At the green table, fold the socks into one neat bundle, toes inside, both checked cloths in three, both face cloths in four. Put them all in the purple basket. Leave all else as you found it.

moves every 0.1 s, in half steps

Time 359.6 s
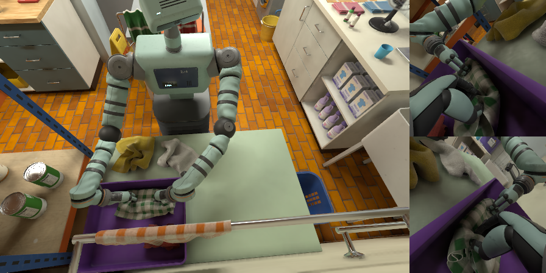C559 R417712295504600500600496508000t514539600i517551604m504551603e392682361 L454712296495600500600505508001t514463600i518449604m503449603e520659355

R505500502t502514493i500486495m500494498 L497500503499500502500t502484493i499514495
R505500502t502515493i499485494 L497500503m500506498
R505500502501500498500t502516492i499485494m500494498 L497500503499500502500t502483492i500515494
Rt502517492 L497500501i500516494m501507498
R503500503499500497500
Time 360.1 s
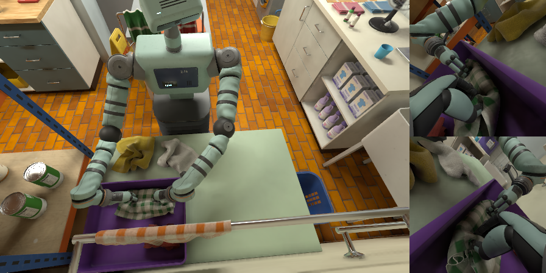C559 R418712295506600501600494508000t513538601i516550604m503550604e392682361 L453712296494600500599506508000t514463601i517449604m503450604e519659355

Rm501494498 L499500502499500502500t502482491
Ri501484493 Lm500507497
R502502501t503518491m500493497
Ri500483493m500493497
Li500516493
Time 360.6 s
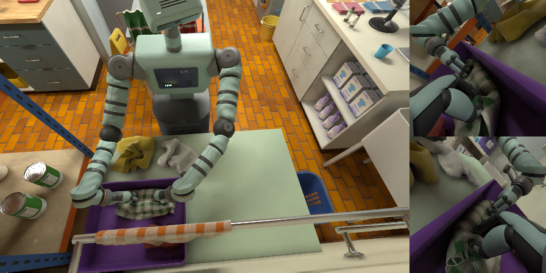C559 R418712295507600500599493508000t514538601i519549605m504550604e392682361 L453712296493600499599507508000t514463601i517449605m504450604e519660355

hold
hold
hold
R499494502497500501500m500492497 L501494503498500499500
R499488502496500500500 L501488503
R499482502 L501482503496502500500
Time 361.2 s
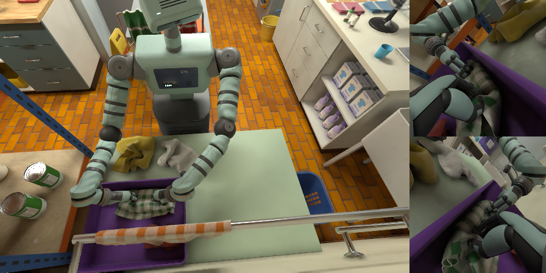C559 R418711295507600499599493508000t515538602i520549605m504548604e392682361 L453711296493600499599507508000t515463602i519449605m504450604e520659355

R500480500496500500500t501519490 L502478501494500499500t501481491e518488495
R500478500494500499500 L504478502496500500500e516486494
R500476500 L504478502496500500500i498517493
R499476497496500498500t502519490i496484493 L503476499496500500500t501481490m500508497
R499474497494500499500 L501474498496500500500
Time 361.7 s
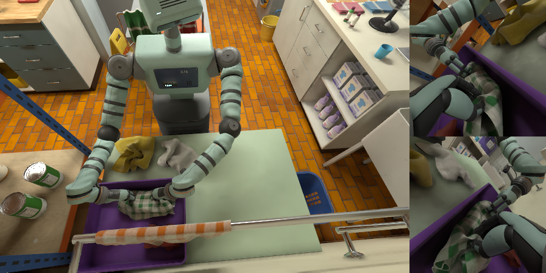C559 R418704294508600494599493508000t513539601i516549605m503547604e390681361 L453704296494600493600507507000t515463602i519449605m503450605e525656354

R499470497494500499500 L502470496494500499500
R500468496492500499500i503482492 L502468495491500500500t501480490
R501464492491500500500e504490491 L503464493491500500500i498518493
R501460487491500500500 L505460489492500499500
R502460486492500499500 L504460486492500499500i497518492
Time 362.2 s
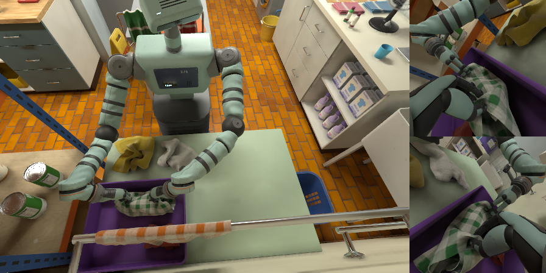C559 R418695291508599487599493508000t514539601i516550605m503547604e390679359 L454695293494599485600507507000t515463603i522451605m503450605e527652353

R500462485490500498500 L502462486491500500500t501478489m501510496
R500470485489500500500 L503468484491500500500
R500474485491500500500 L505474485489500500500m500510495
R502480486492500499500 L502480486489500500500
R502484486489500500500 L502484486492500499500
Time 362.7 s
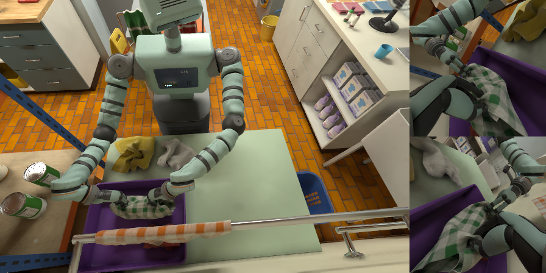C559 R418687286509597478599493509000t514539601i516550605m503547604e390675356 L454687287495597477600507506000t515463603i522451605m503450606e527648352

R503486484489500500500 L503488484492500499500
R503488484491500500500 L503490484489500500500
R503492484491500500500 L503492484489500500500
R503494484492500499500 L503494484492500499500
R501496492494502499500 L501496492494500499500
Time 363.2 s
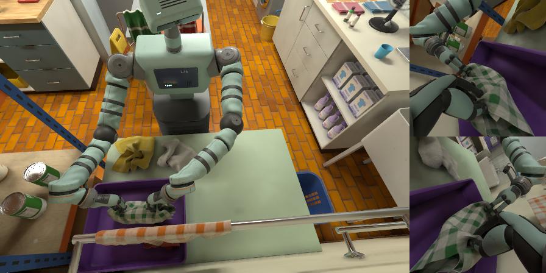C559 R418685280509595470599493510000t514539601i516550605m503547604e392672354 L455685282496595469600506505000t515463603i522451605m503450606e525646351

L500498500
R501500503
hold
hold
hold
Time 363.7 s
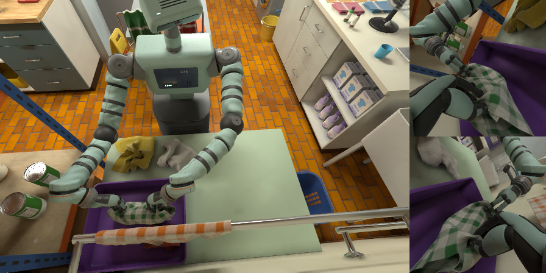C559 R418685280509595469599494509000t514539601i516550605m503547604e392673355 L455685282495595468600507505000t515463603i522451605m503450606e525646351

hold
R501504498502498501500 L502504496502500501500
R501510492 L501510492
R501512492503500499500 L501514492502500501500
R500512496503502499500 L502514496504500500500
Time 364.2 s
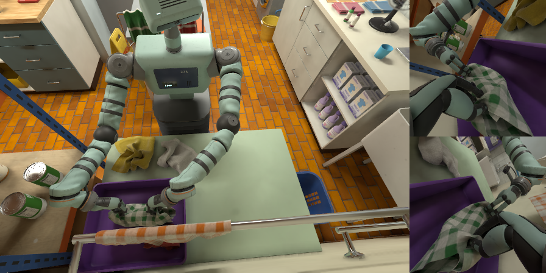C559 R418688279509595471599493510000t514539601i516550605m503547604e393671354 L455688280495595470600507505000t515463603i522451605m503450606e522647352

R501512498502502501500 L500512500
R501514503504500502500 L499512502502500501500
R501514507506500501500 L502514505504500500500
R500514509506500501500 L502514510506500501500
R501514513508500501500e506504501 L500514515508500501500
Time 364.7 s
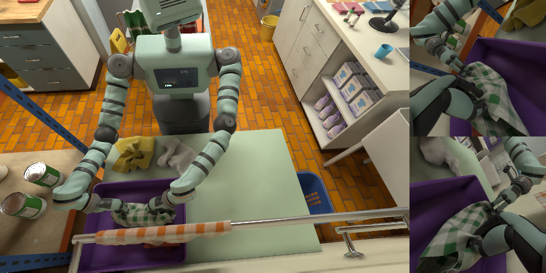C559 R418692279508597477599493509000t514539601i516550605m503547604e394672354 L455692281495597475600507506000t515463603i522451605m503450606e519648352

R500514520508500501500e505508502 L500514520509500500500
R499514522508500501500e499510506 L499516522509500500500
R499514522509500500500e498508505 L499516522510500502500
R498516519509500500500e498510505 L500516520508500501500
R501514518508500501500 L498514519506500501500
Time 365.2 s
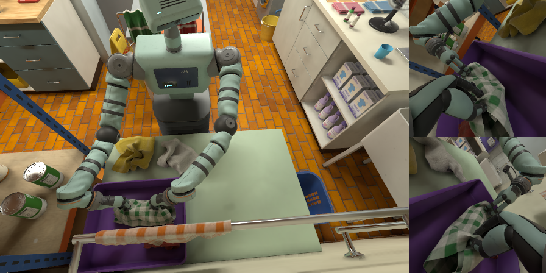C559 R418697285508598485599493508000t514539601i516550605m503547604e394675355 L454697286494598483600507506000t515463603i522451605m503450606e520651353

R501514518508500501500 L498514519508500501500
R499514517506500501500 L501514518508500501500
R499514517506500501500 L499514517506500501500
R501514518506500501500 L499514517506500501500
R500516515506500501500 L500516515506500501500
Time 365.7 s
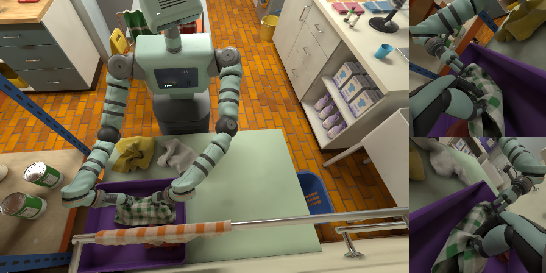C559 R418701289507599491599494508000t514539601i516550605m503547604e393678358 L454701291494599490600507507000t515463603i522451605m503450606e521654353

R501516513507500499500 L501518513506500501500
R501516512507500499500 L501518513506500501500
R501516512506500501500 L499516513506500501500
R501518512505498502500 L500516511506500501500
R500518511506500501500 L500518511506500501500
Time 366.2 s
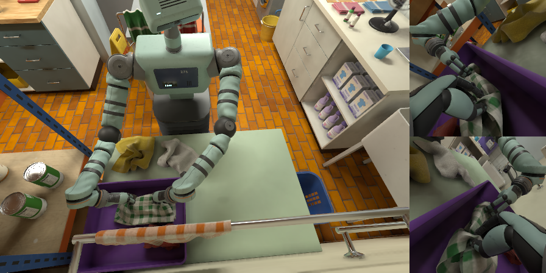C559 R418707292507600497599493508000t514539601i516550605m503547604e393679359 L453707294493600497599507507000t515463603i522451605m503450606e520657354

R500518509506500501500 L500518509506500501500
R501516507504500500500 L499516508504500500500
R500510504 L499510506
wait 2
R501498503
hold
